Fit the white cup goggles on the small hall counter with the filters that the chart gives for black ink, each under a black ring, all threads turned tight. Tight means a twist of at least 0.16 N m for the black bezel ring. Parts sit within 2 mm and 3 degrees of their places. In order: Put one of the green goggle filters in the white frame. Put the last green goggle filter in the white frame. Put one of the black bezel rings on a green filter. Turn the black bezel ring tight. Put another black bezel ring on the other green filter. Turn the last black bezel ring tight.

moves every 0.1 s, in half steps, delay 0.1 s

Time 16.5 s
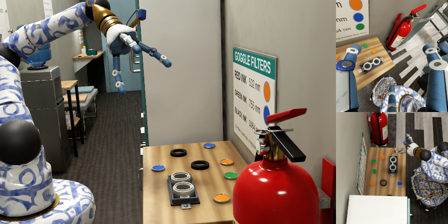C514 R481526488550564442422504438142t500418647i571541647m429541647e374516529

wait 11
R506498499504496501500
R514496498510492499500
R525494496518486499500e505466477
R533490493527482498500e511454467
R544486490533478497500e515442454
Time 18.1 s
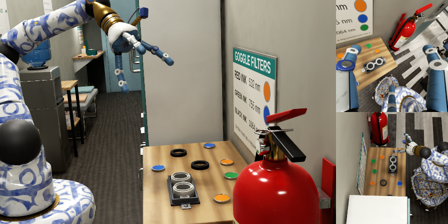C514 R485525488554569452427511433142t500418647i571541647m429541647e376509525

R553482484537476493500e517434440
R562478477542474490500e523428427
R569476468547476485500e531424414
R577476455547478481500e537424400
R573486442529468482500e533430386
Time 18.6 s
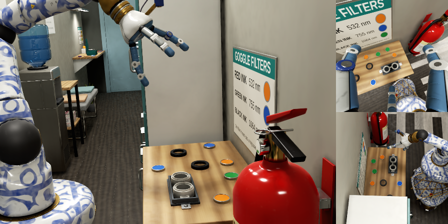C514 R500520484566575491443542429142t500418647i571541647m429541647e383491505

R557506446490452486500e518444381
R540532463457438490500e510460390
R539554482441430491500e519468398
R543572494436428493500e534476410
R547584509434426494500e550482422
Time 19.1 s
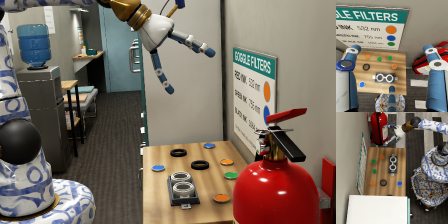C514 R514526475571570510489525404142t500418647i571541647m429541647e390480477

R545594525430424494500e562486436
R543602537430422494500e570492452
R535604548434422492500e573498468
R528602557436424493500
R518594559440430493500
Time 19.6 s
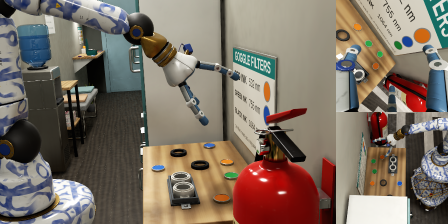C514 R524551483566574515553467422142t500418647i571541647m429541647e408478466

R510586558449434492500
R504576555454440493500e553506514
R501564549461448492500e541508520
R498550542469458493500
R496536528479470495500
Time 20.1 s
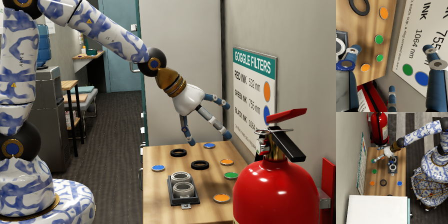C514 R526572497563576517578441480142t500418647i571541647m429541647e421480469

R495522518488482498500
R499508510494492499500
hold
hold
hold
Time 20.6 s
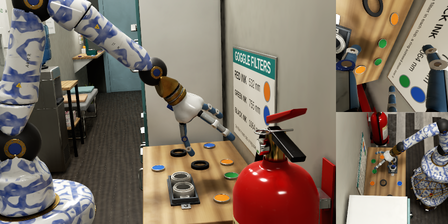C514 R526576500562577518578438494142t500418647i571541647m429541647e423481470

R504504501496500512500t500504500i497498500m503498500
R508510503493500523500t500509500i492495500m508495500
R515520506492500529500t500512500i490494500m510494500
R523530509491500531500t500510500i491495500m509495500
R529540510491500531500t500508500i491495500m509495500
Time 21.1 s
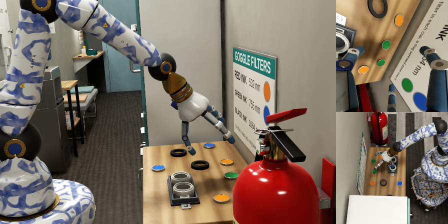C514 R527579501549586514587451497127t500428647i562536647m438535647e432484473

R532546513491500531500t500506500i491495500m509495500
R534550515492500529500t500505500i491495500m509495500
R534550515490498529500t500506500i491495500m509495500
R532546513490498529500t500507500i491495500m509495500
R531542511492500529500t500508500i490495500m510495500
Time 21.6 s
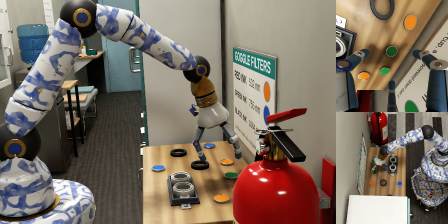C514 R535591505523597506597477501101t500438647i549528647m451528647e453496479

R525534510492500527500t500508500i490494500m510494500
R519526507492500525500t500508500i490494496m510494496
R513518506493500519500t500508500i490494492m510494492
R508512503496500512500t500508499i496497495m504497495
Rt500510496i497498495m503498495
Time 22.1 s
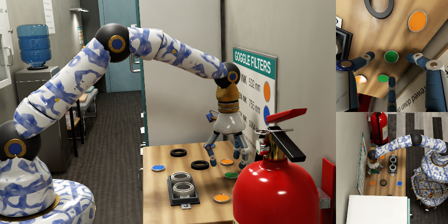C514 R540599507501600500600499502069t500451647i534519642m466519642e466510484

R500500500t500511492
Rt500507500i490495495m510495495
Rt500501499i500500499m500500499
R500500500t500502497i500501500m500501500
Rt500509495i493496498m507496498
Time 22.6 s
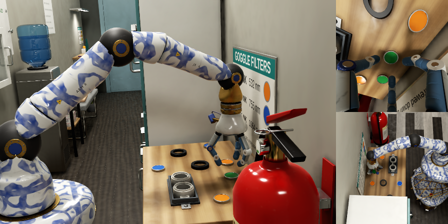C514 R540599507500600500600500502054t500461643i529517637m471517637e467510484

Rt500501497i502501501m498501501
Rt500499499
R500502500
R500516500
R500530500
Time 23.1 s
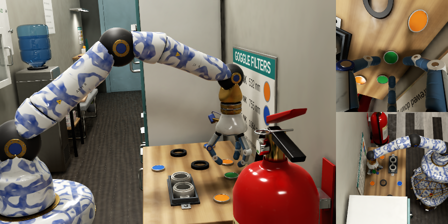C514 R540600507500600500600500502056t500464639i531518639m469518639e467511484

R500542500
R500546500
R500538500
R500524500
R500510500
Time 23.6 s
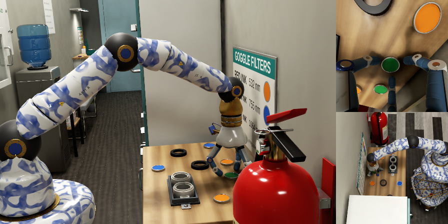C514 R540610507500600500600500502057t500464639i531518639m468518639e469514485

hold
Rt500499500
Ri501500500
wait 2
R500506498t500503496i496498494m504498494
R500508498t500505495
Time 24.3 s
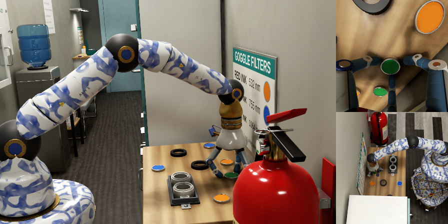C514 R540610507500600500600500502056t500464637i531518637m469518638e470514484

R500510498
R500508498i496498499m503498498
Ri496497500m504498499
R500504500t500501500m505497500
R500504500t500502500i496497500
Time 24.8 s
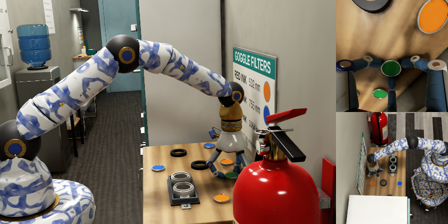C514 R540612506500600500600500502043t500468632i525514632m475514633e470515485

Rt500503500i496498500m504497500
Rt500499501i499500500m501499500
Rt500501500i497499499m504498498
Rt500502499i496498497m505497497
Ri496498498
R500492500t500502500
R500478500m504498498
R500454500
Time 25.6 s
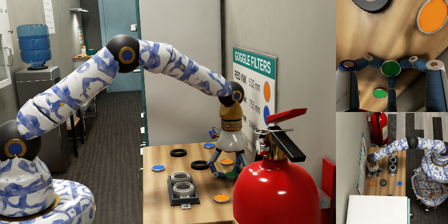C514 R540610506500600500600500502040t500469633i523513632m477513632e469514484

R496436497
R479422493
R455424487
R428444481
R408468476500498502500
